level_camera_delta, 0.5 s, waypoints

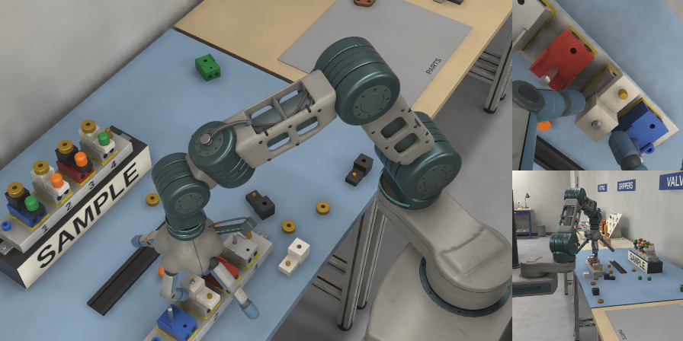R -111 1053 633, 0 100 0, -57 0 -82, 39, tips 0 -29 157, 123 0 139, 0 29 158, -123 0 139. Base. Camera 1149, 0 77 64, 100 0 0

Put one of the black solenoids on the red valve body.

R564466563500529500502t500499500i501500499m500501500r499500499 B500500500
